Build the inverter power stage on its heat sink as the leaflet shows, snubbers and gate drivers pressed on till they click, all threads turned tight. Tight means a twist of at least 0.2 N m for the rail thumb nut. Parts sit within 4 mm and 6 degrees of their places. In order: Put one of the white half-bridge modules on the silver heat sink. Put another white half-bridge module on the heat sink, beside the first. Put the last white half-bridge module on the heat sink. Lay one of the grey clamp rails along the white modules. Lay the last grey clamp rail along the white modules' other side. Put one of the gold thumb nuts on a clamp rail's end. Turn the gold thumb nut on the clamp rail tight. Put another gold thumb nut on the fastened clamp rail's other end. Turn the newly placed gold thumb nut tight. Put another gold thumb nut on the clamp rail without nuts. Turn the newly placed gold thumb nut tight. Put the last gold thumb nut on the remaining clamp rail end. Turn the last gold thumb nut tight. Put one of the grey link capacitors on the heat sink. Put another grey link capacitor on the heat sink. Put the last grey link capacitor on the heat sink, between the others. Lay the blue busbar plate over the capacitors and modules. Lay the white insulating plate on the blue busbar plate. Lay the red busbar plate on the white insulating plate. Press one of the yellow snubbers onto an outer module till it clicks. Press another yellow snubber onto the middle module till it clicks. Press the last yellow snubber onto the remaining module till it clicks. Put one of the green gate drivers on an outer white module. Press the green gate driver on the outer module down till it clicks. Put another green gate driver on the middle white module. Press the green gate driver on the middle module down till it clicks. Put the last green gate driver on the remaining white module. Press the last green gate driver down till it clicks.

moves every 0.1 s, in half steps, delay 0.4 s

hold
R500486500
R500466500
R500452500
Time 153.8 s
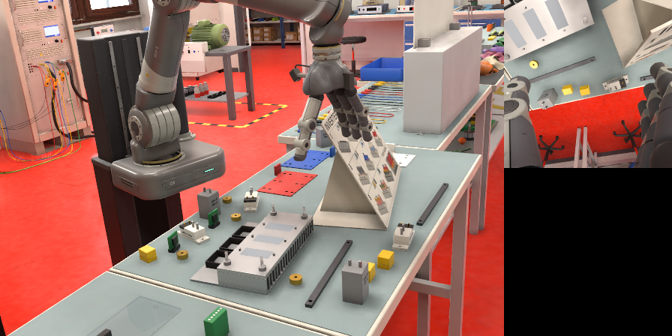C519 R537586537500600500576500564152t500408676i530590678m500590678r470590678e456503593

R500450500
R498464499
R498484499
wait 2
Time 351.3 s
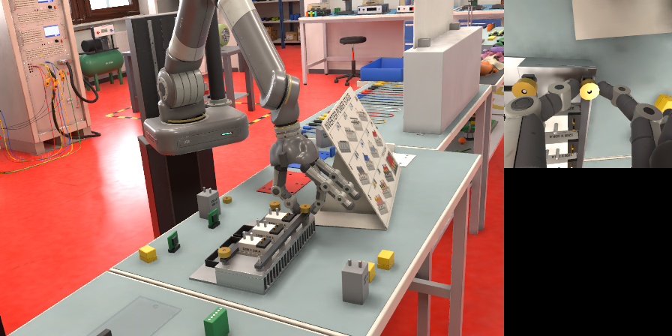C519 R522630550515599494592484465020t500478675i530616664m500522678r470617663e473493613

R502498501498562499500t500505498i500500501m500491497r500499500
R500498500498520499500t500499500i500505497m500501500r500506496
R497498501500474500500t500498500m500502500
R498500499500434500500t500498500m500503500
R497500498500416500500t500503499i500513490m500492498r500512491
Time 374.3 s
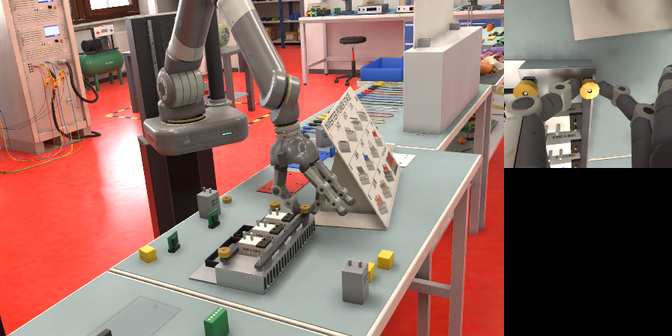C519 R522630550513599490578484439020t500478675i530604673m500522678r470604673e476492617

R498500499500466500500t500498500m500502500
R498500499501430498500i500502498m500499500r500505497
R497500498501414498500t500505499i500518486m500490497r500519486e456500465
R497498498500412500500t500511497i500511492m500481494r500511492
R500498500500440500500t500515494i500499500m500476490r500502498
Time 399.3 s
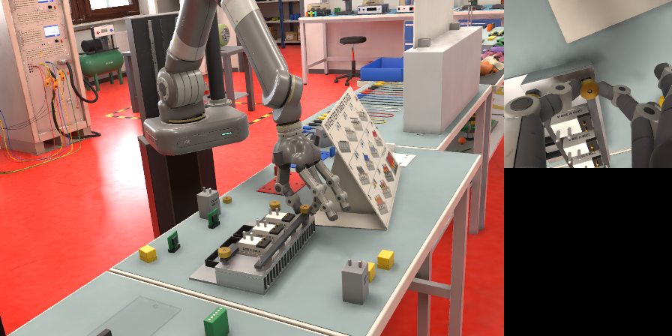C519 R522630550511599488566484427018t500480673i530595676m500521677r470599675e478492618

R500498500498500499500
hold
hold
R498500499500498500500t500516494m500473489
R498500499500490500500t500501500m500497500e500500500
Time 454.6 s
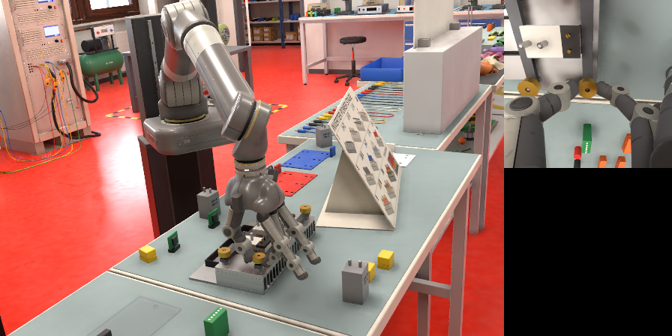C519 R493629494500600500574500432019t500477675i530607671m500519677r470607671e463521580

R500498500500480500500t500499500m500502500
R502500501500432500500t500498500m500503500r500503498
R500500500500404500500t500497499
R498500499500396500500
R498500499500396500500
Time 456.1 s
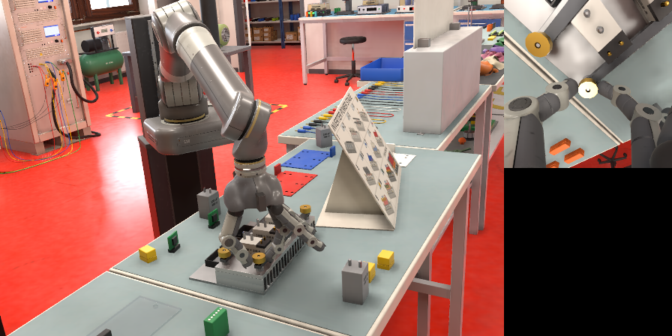C519 R493629494501600501598499518023t500475676i530624658m500522679r470619662e457523578

R497498501500604500500t500509497i500492506m500486495r500492506
R497498501500604500500t500510497i500493505m500484494r500492505
R500498500500600500500t500508498m500487496
R500498500500562500500t500503499i500501499m500495498r500501499
R499498502500512500500t500499500i500504497m500501500r500506496
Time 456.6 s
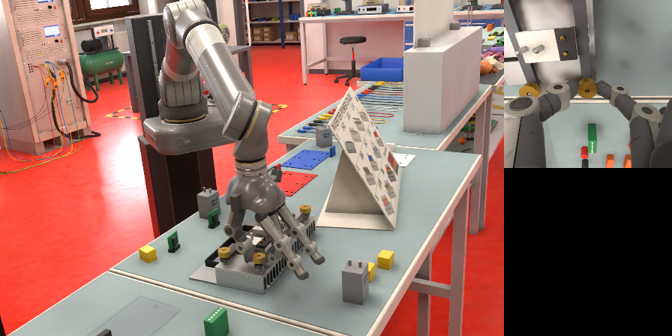C519 R493629494500600500568500427020t500476675i530615665m500520678r470614666e464521580

R499498502500458500500t500498500m500502500
R500498500500416500500t500497500m500503500r500503498
R500500500500400500500t500496500m500503500
R500502500500398500500
R500500500500398500500i500502499m500503500r500502499
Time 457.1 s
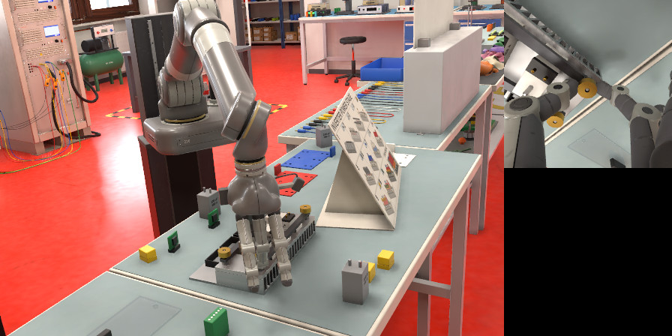C519 R493629494500600500523500403023t500475676i530613667m500521678r470611667e467521581

R500500500500396500500i500506495r500507495
R500500500500398500500t500505500i500510492m500496500r500511491
R500500500500398500500t500504500
R500500500500418500500t500504500
R500500500500496500500t500501500m500497499
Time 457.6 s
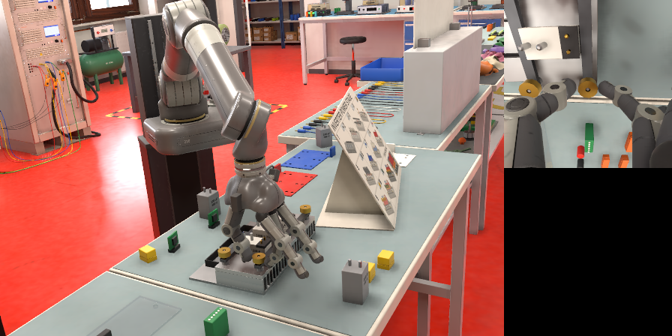C519 R493629494500600500593500464031t500471676i530616665m500525678r470615665e460522579

R500500500500572500500t500505498i500498502m500490496r500497503
R500498500500602500500t500510496i500494505m500481492r500493506e516496506
R500498500500606500500t500514495i500492507m500477491r500493506
R498498499500604500500i500492506m500479491r500492506
R500498500500604500500t500514495i500492506m500478491r500492506
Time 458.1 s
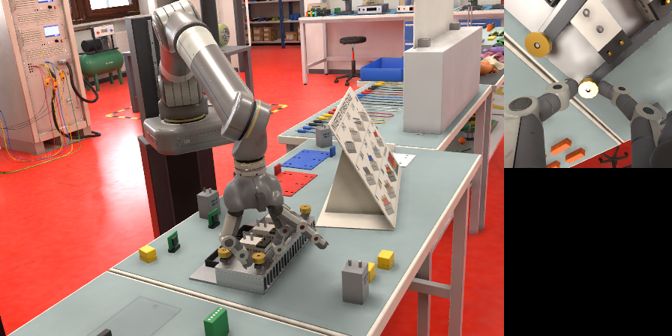C519 R493629494501600500599500511023t500475676i530624657m500522678r470624657e458522578

R499498502500604500500i500492506r500492506
R499498502500604500500i500492505r500492505
R500496500500586500500t500508497i500497502m500487495r500497502
R500496500500542500500t500501500i500503498m500498500r500503498
R500498500500490500500t500499500i500506496m500501500r500506496
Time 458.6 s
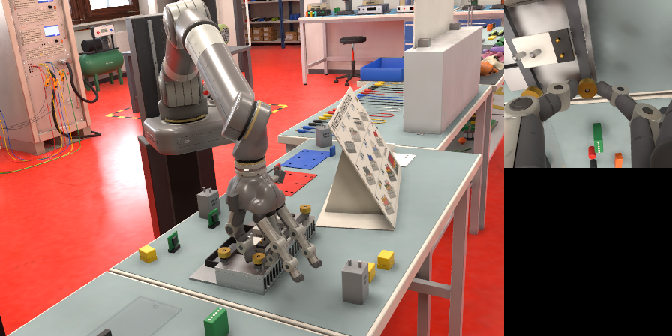C519 R493630494500600500562500421019t500477675i530613666m500519677r470613666e464521580

R500498500500440500500t500498500m500502500
R499500502500408500500t500497499m500503499
R499500502500398500500t500497500
R500500500500396500500t500498500
R500500500500396500500t500501500
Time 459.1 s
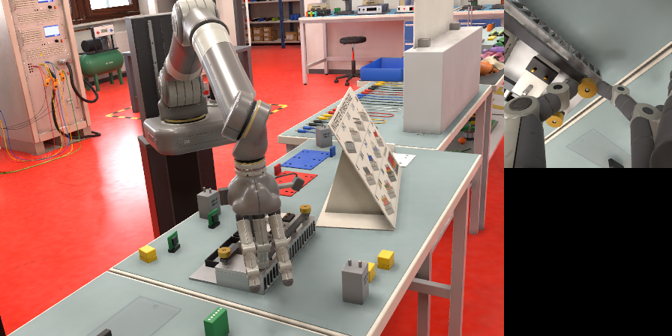C519 R493629494500600500529500404023t500475675i530612667m500521678r470612667e465521581

R500500500500398500500t500500501i500511490m500501501r500511491
R500500500500400500500t500503501m500497501
R500500500500398500500t500503501i500509492
R500500500500446500500t500501500i500504497m500499500
R498500499500532500500t500505499i500500501m500493498r500499501
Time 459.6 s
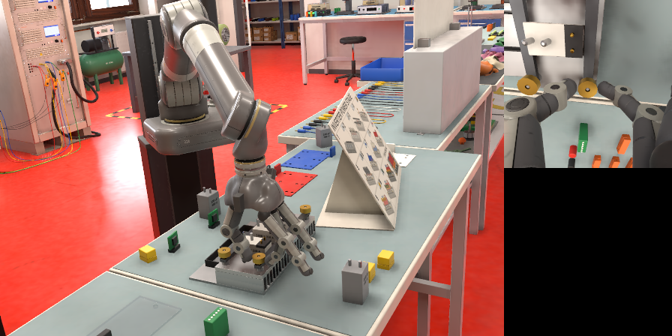C519 R493629494500600500596500472028t500473675i530614666m500524677r470614665e459522579

R500500500500588500500t500510497i500495504m500485495r500493506
R500498500500604500500t500515495i500493506m500477491
R500498500500604500500i500492506r500492506
R500498500500604500500i500492506m500480492r500492506
R500498500500604500500t500511496i500492506m500484494r500492506
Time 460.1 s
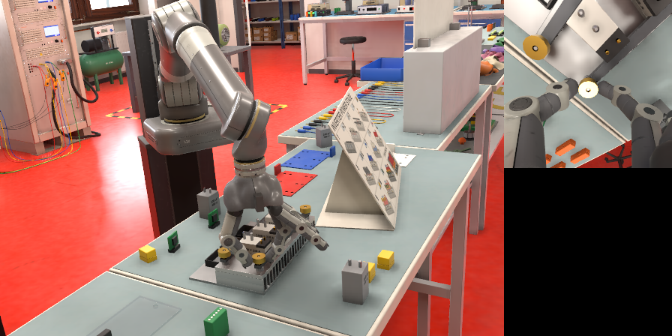C519 R493629494501600500600499503022t500476676i530624657m500521678r470623658e458522578

R500498500500604500500t500509497i500492505m500486495r500492505
R500498500500602500500t500508497i500493504m500489496r500493504
R500498500500570500500t500503499i500499500m500495499r500499500
R500498500500522500500t500499500i500505497m500501500r500506497
R500498500500468500500t500499500m500501500
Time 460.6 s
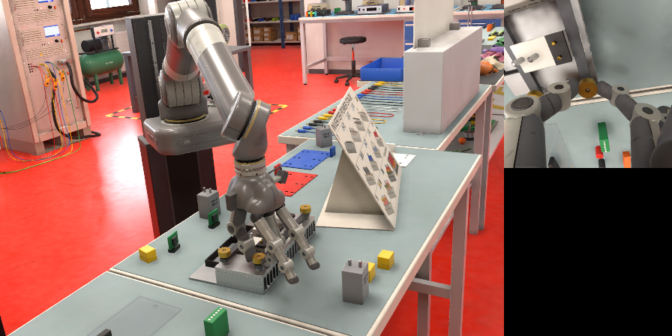C519 R493629494500600500555500417020t500477676i530612667m500520678r470611668e465521581

R500500500500422500500t500498500i500504498m500503500r500503498
R498500499500402500500t500497500m500504500
R500500500500398500500t500496500
R500500500500398500500
R499500502500398500500i500504497m500502500r500505496
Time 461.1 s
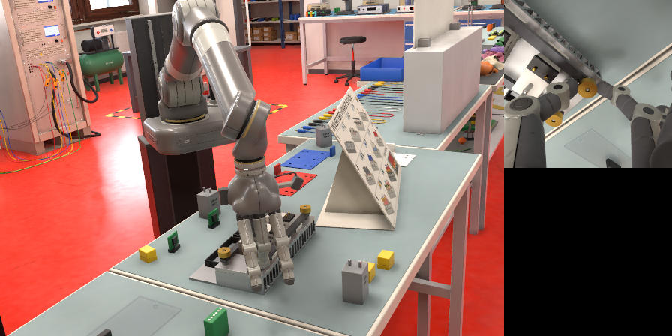C519 R493629494500600500536500407024t500475676i530612666m500522678r470613667e465521581

R500500500500398500500t500505500i500511491m500495500r500512490
R500500500500398500500
R500502500500402500500t500505500
R500500500500438500500t500504499i500501499m500495498r500502499
R500500500500480500500t500508497i500495505m500487495r500496504
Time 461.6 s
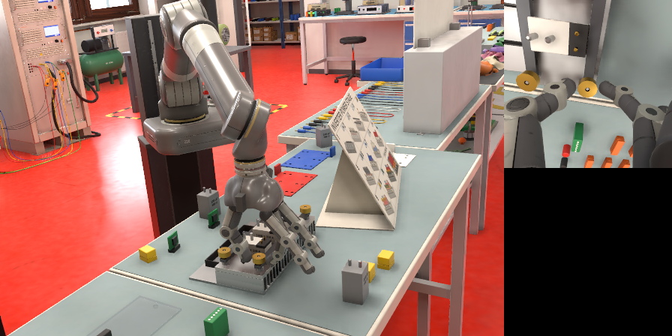C519 R493629494501600500598499479031t500471676i530616664m500526678r470615665e459522578

R500500500t500512495i500493506m500481492r500493506
Rt500510496i500492506m500483493r500493506
R500498500500506500500t500512496i500492506m500482493r500492506
R500498500500540500500t500512496i500492506m500480493r500492506
R500498500500582500500t500513495i500492505m500479492r500492506
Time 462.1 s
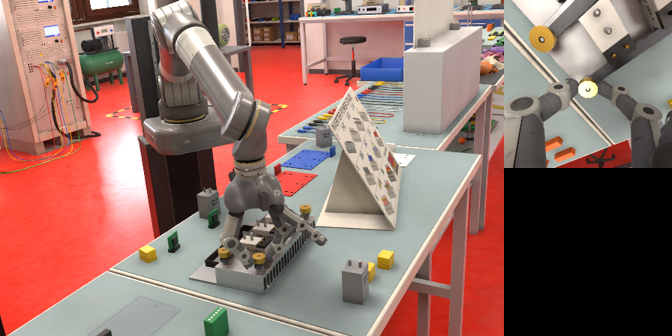C519 R493629494501600500593499536020t500477675i530621660m500520677r470622660e456523577

R500498500500600500500i500492505m500480492r500492505e516494506
R500498500500604500500t500512496i500492505m500481493
R500498500500604500500t500511496i500492505m500482493
R500498500500604500500m500483494r500495503
R500498500500604500500t500510497m500484494r500494503
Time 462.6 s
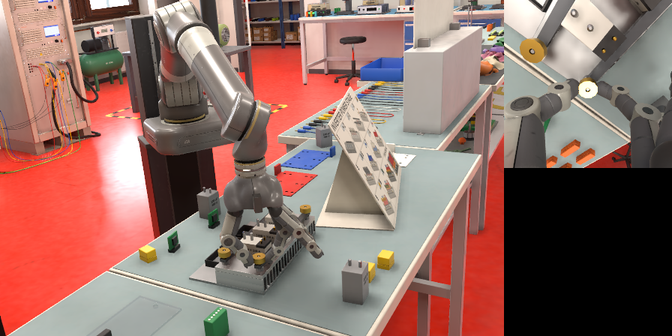C519 R493629494501600500600499495019t500477675i530608669m500520677r470610669e458522578

R500498500502604501500m500485495
R500498500502594501500t500507498m500489497r500499501
R500498500500552500500t500502499i500501500m500497499r500503499
R502498501498500499500t500499500m500501500r500503498
R500498500500448500500t500498500m500502500
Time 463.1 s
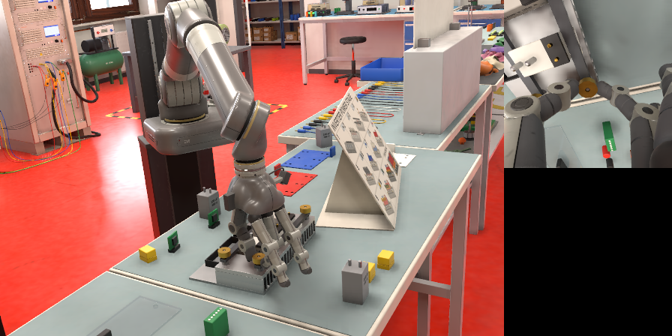C519 R493629494501600500548500412019t500477675i530600675m500520677r470601674e465522580

R500498500500412500500t500497500i500499500m500503500r500501499
R500500500500400500500t500497499m500503499
R497500501500398500500
R499502502500396500500i500506496m500503500r500505497
R500502500500396500500t500499500i500514491r500513492
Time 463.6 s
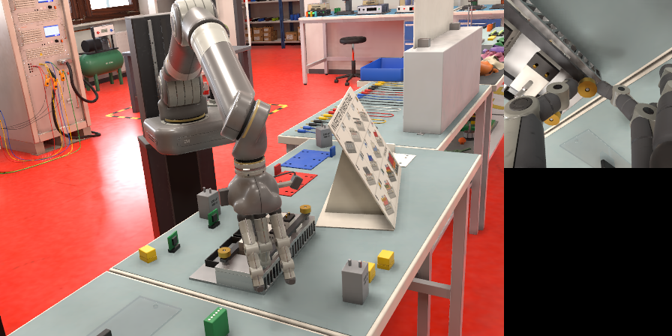C519 R493629494501600500543500410024t500474676i530601675m500522678r470603673e464521580

R500500500500398500500t500503501i500524483m500497501r500521485
R500500500500400500500
R500500500500432500500t500504500m500495500
R500500500500514500500t500501500m500498500
R500500500500580500500t500505498i500499501m500491497r500499501
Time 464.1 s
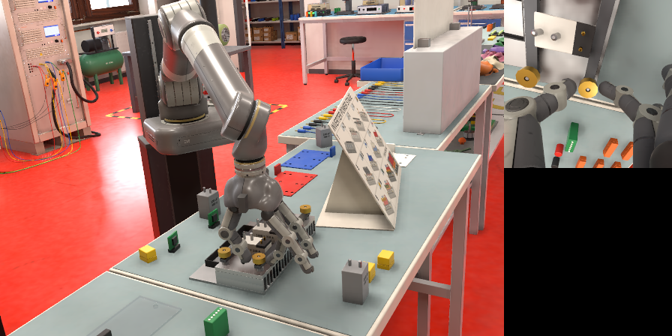C519 R493629494501600500599500488030t500472675i530609669m500526678r470613667e458522578

R500498500500602500500t500510496i500495504m500483493r500495504
R500498500500604500500t500515495i500491507m500477491r500491508
R498498499500604500500t500514495i500492506
R500496500499604502500i500492506m500478491r500492506
R500498500500604500500i500492505r500492506
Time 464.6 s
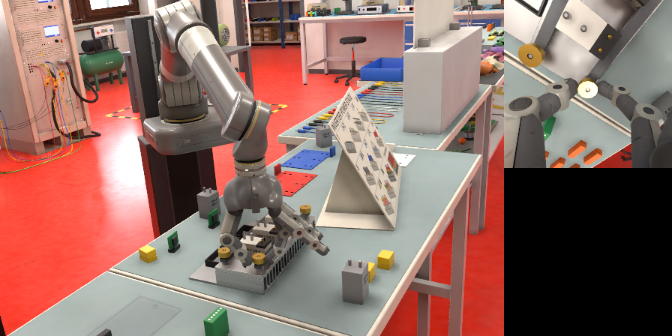C519 R493629494501600500599500487022t500476675i530624658m500521678r470624658e459522578

R500498500500604500500i500492505m500479491r500492505
R500496500500580500500t500507498i500499501m500489496r500498501
Rt500501500i500505497m500499500r500505496
R499498502500480500500t500499500m500501500
R500500500500432500500t500498500m500502500r500504497
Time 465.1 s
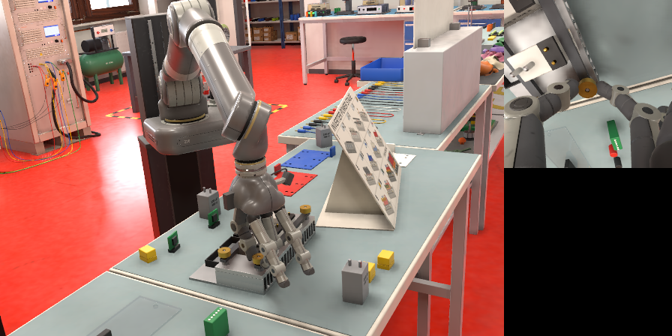C519 R493629494501600500541500409020t500477675i530610668m500520677r470611668e466521581

R500502500500406500500t500497499m500503499
R500502500500398500500i500501499
R499502502500398500500t500499500i500504497m500503500r500503498e468504490
R499500502500398500500t500499500i500507495r500507495
R498500499500398500500t500501501i500510492m500498501r500510492
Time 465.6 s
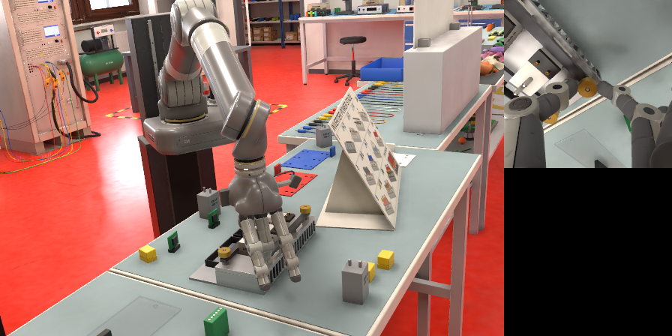C519 R493629494501600500550500413025t500474676i530613666m500522678r470614665e464521580

R501500498500398500500t500503501m500496501
R500500500500398500500t500504500
R500500500500430500500t500501500m500498500
R500500500500474500500t500505499i500501499m500491497r500499501
R500500500500496500500t500510496i500498502m500482493r500495504
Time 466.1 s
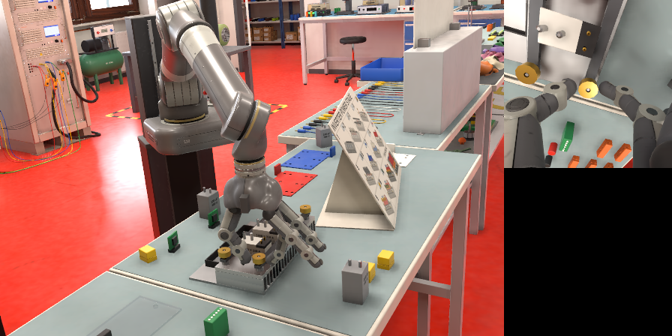C519 R493629494501600500600499495029t500472676i530622659m500524678r470623659e457523578

Rt500514495i500494505m500477490r500491507
Ri500492506r500492506
Rt500522491m500465483r500492506
Rt500529486i500495503m500456474r500492505
Ri500499501m500456474r500492505
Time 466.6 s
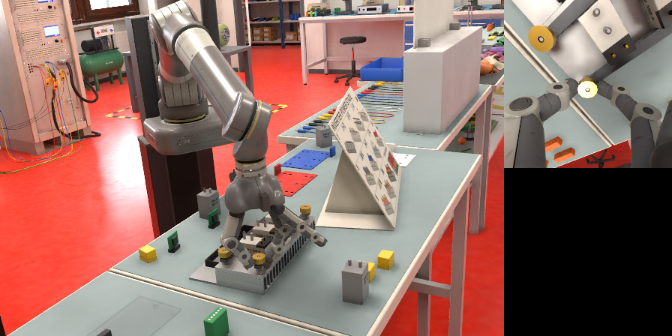C519 R493630494500600500593499536020t500476675i530620661m500520678r470621660e455523577

Rt500530485i500501499m500455473r500492505
Ri500502499r500492505
Rt500529486r500492505
Rm500454473r500492504
hold
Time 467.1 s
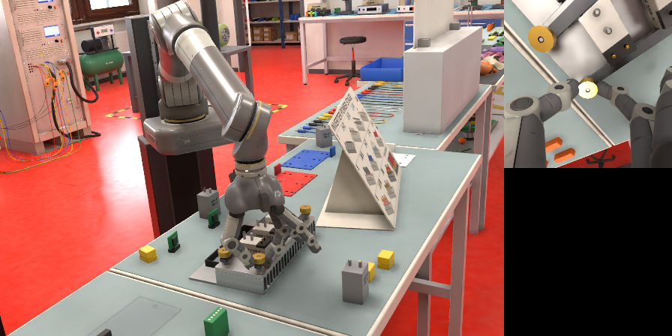C519 R493630494500600500593499536018t500478675i530607671m500520677r470608669e455523577

hold
R499496502i500501499r500497501
hold
hold
hold
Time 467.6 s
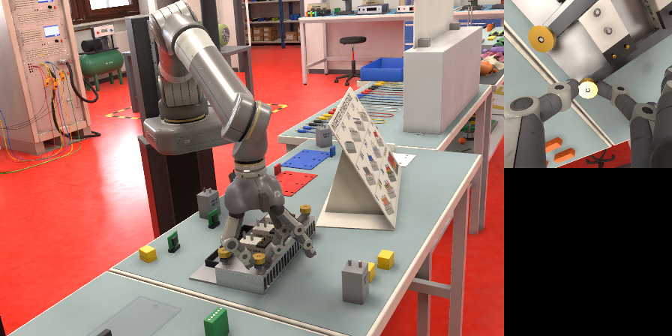C519 R493630494501600500593499536018t500478675i530607671m500520677r470597675e455523577

R499496502499522502500
R499496502499544502500
R500496500500554500500
R500496500500554500500
R499496502500554500500
R499496502500554500500
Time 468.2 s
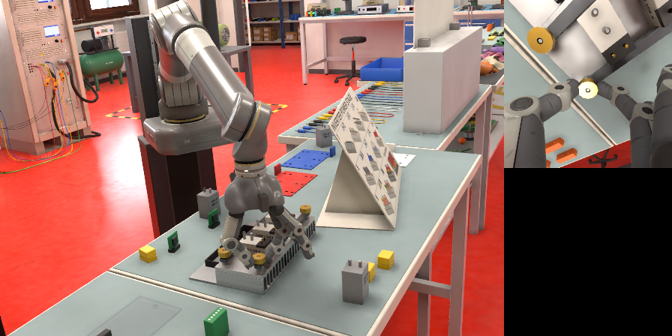C519 R493630494500600500597500526019t500478675i530603673m500520677r470595676e456523578

R501496503500554500500
R502496508502554501500
R502496508502552501500
R503496509500554500500
R503496509500554500500
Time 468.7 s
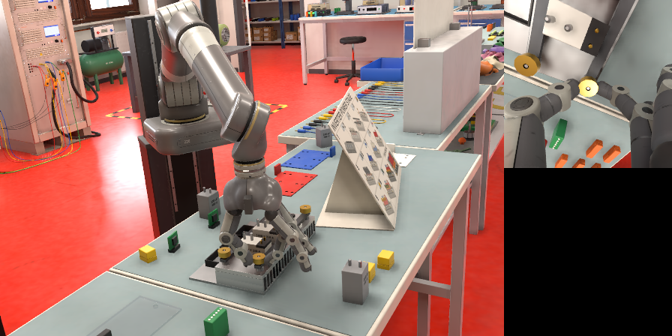C519 R493630493501600500597499477017t500478675i530603674m500519677r470595676e459522578

R503496507502554501500
R502498504502554501500
R507498507500552500500
R511498509501552498500
R511498509503552499500
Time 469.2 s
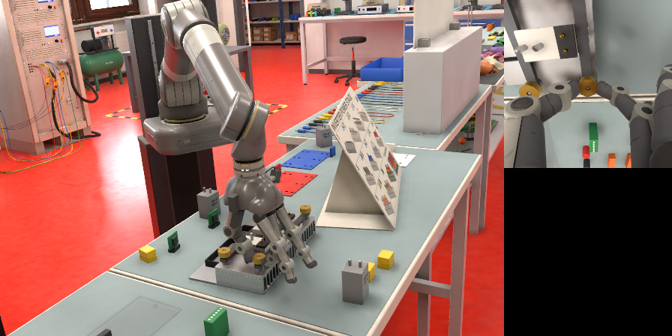C519 R493629493501600499574499433018t500478675i530603674m500520677r470595676e462522580

R513498509503552499500t500528486m500458474
R519498511501548498500t500528486m500458474
R525496512501528498500t500524489m500466479
Rt500522489
Rt500522489m500468480
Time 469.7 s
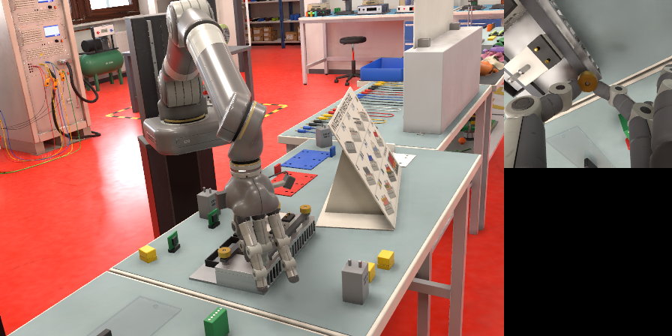C519 R490630492499600499533500405002t500484673i530603674m500510674r470595676e465522580

R516496506501500498500t500491504i500522483m500506506r500530481
Rm500505506
Rm500503504
Rt500498501
Rt500513495i500504497m500483491r500498501
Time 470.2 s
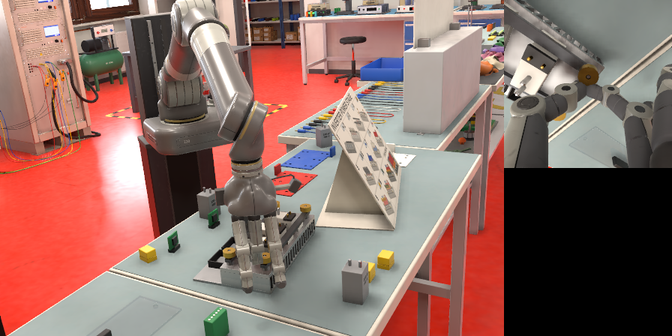C519 R492629493500600500515500401000t500488672i530603673m500505673r470596675e467521581

R508504503t500525489i500499501m500468480r500494505
Rt500530484i500494504m500460471r500492506
Rt500525487i500491507m500465475r500492506
Rt500525486i500492506r500492506
Rt500494503i500510492m500505504r500509493
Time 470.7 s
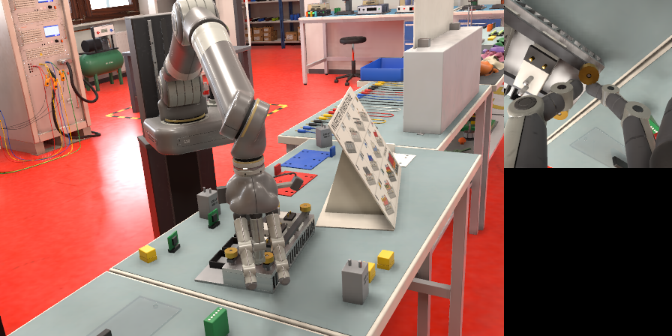C519 R492629493500600500515500401000t500486674i530621660m500503675r470622659e467521581

R505490503500498500500t500494502i500510492m500507503
R503464502500496500500t500490502m500514503
R504450501500478500500t500486501i500504496m500520502
R506458502500448500500t500487501m500519501
R503478502500424500500
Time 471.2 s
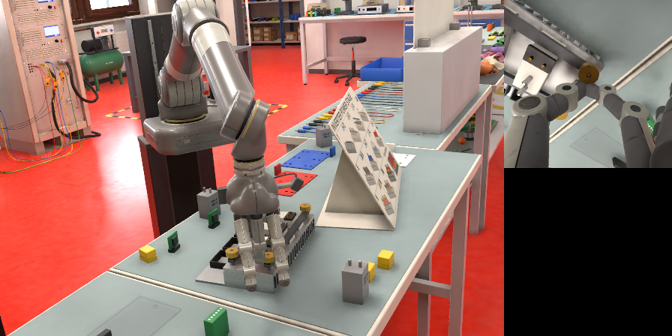C519 R493629494500600500515500401000t500487674i530618663m500502675r470619662e467521581

R506488502500414500500m500507500
R506492502500412500500
R506496502500412500500t500499500
R506498502500414500500
R506500502500414500500
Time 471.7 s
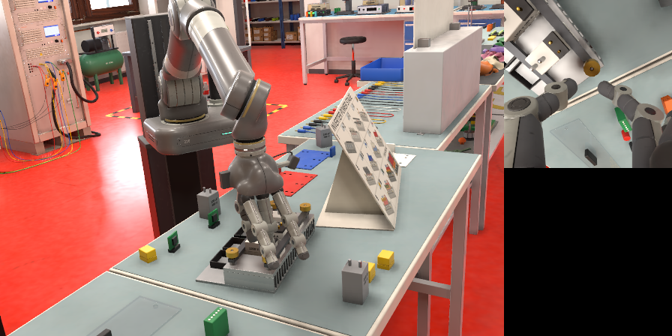C519 R494619494500600500557499418031t500471676i530624657m500526678r470624657e463517583

R506502502500414500500
R506506502500416500500
R504510501500426500500
R503516502500442500500
R503516502500462500500
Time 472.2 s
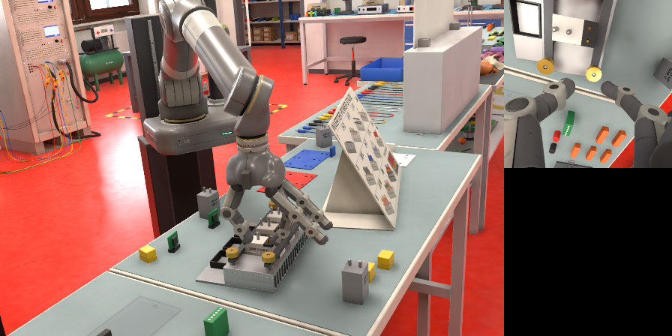C519 R496618495501600500599499489035t500470676i530625657m500528678r470624657e459518581

R500508500500484500500
hold
hold
hold
hold
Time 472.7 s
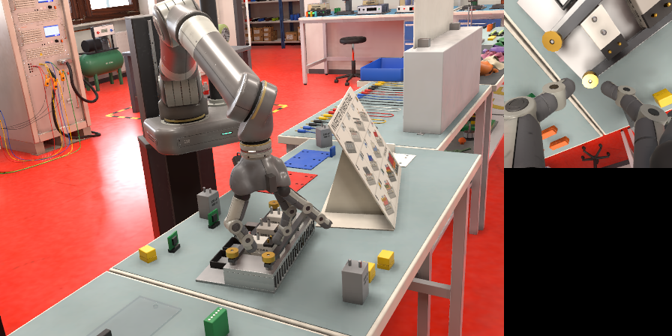C519 R497622495501600500591500542035t500470676i530625657m500528678r470624657e457520580

hold
R502502501
hold
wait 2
R500502500
R500506500
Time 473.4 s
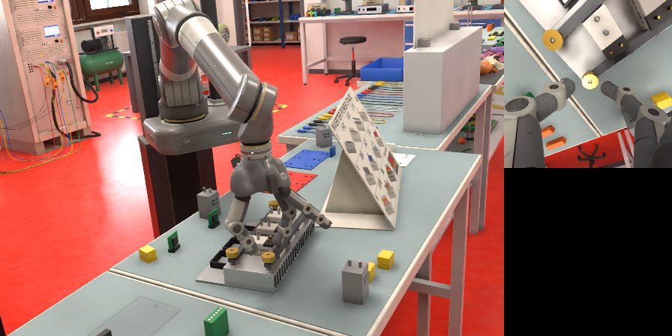C519 R497622495501600500590499543035t500470676i530625657m500528678r470624657e457520579

R501510498
R501512498499498502500
R500512500
R502510501
R501510498
R501512498
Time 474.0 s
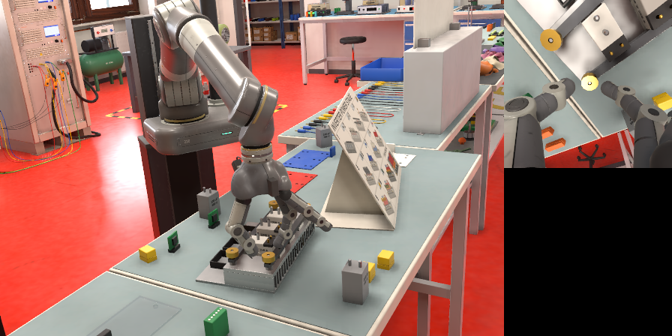C519 R497624495500600500590500543035t500470676i530625657m500528678r470624657e457521579

R502512501502498501500
R502510501
R501510498
R501510498
R500508500
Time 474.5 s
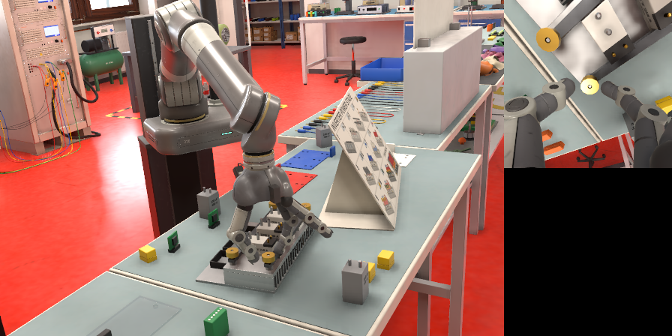C519 R497627495500600500590500544035t500470676i530625657m500528678r470624657e458523578

R502504501
hold
R500500500
hold
Rt500505500m500495500
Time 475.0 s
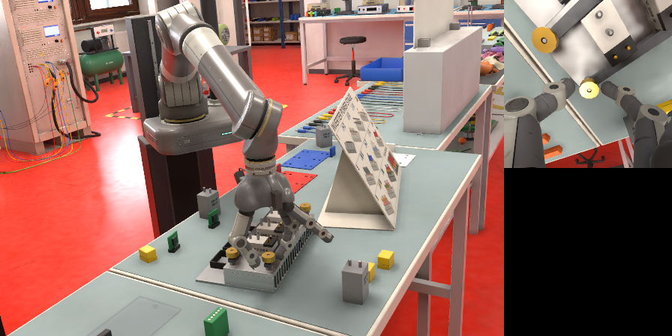C519 R498629495500600500590500544035t500470676i530625657m500528678r470624657e458524577

R500500500498502499500
Rt500505500m500495500
R500500500501502498500t500505500m500495500
Rt500505500m500495500
Rt500505500m500499500
Rt500505498i500499501m500492497
R500500500500504500500t500516493i500495505m500473488r500497503
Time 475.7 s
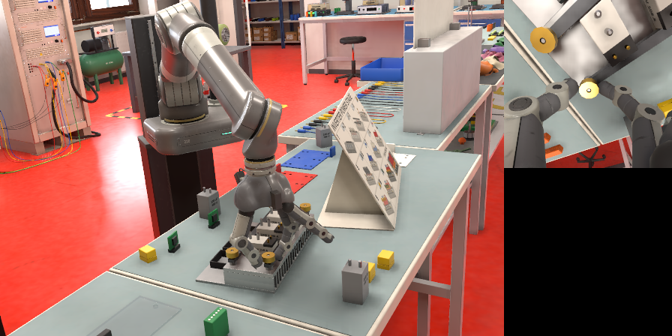C519 R498629494500600500590500543024t500476676i530625657m500523678r470624657e458524577

R500500500500516500500t500527487i500493506m500457477r500493506
R500498500500524500500t500530484i500493506m500453472r500492506
R500498500500526500500t500530485i500492506r500492506
R500498500500526500500i500492506r500492506
R500498500499526502500t500530485i500492506r500492505
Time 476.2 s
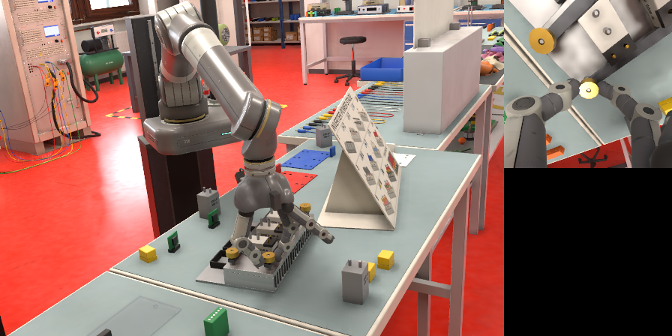C519 R498630494501600500593499538018t500479675i530621660m500521678r470622660e458524577

R499498502499526502500i500492505r500492505
R499498502500528500500i500493505r500492505
R500500500500500500500i500494503r500492505
Ri500496502r500492505
Ri500499500r500494503
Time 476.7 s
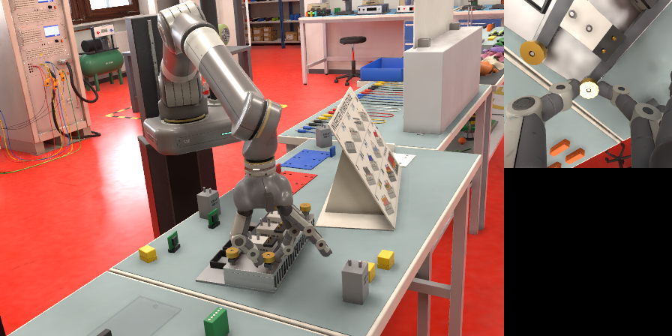C519 R498630494500600500599500515018t500479675i530609669m500521677r470608669e460523578

Ri500496502
hold
Rt500529486i500496502m500455475r500498501
Rt500514495i500500499m500477491r500499500
Rt500499500i500503498m500499500r500501500
Rt500498500m500501500
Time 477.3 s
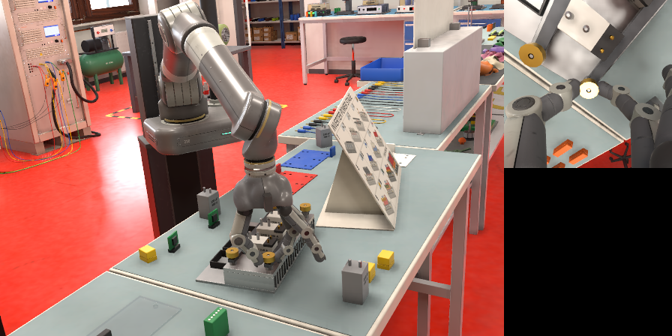C519 R498630494500600500599500516018t500479675i530600674m500521677r470598675e460523578

Rt500498500m500502500r500501500
Rt500497500i500501500m500503500
Rt500495500i500508496m500504500r500508495
Rt500495500i500514491m500504500r500514491
Ri500514490m500502500r500516490
Ri500512491r500516489
Ri500509493r500512490
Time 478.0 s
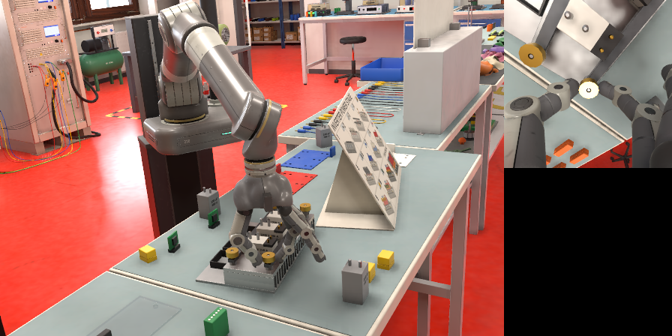C519 R498630494500600500599500515026t500475676i530603672m500524678r470599675e460523578

Ri500506495r500508493
R500498500t500499500m500501500r500505496
R503480499500498500500t500490500i500501499m500509500
R506454499498496499500t500488500m500511500r500501499
R530436491494480498500i500502498
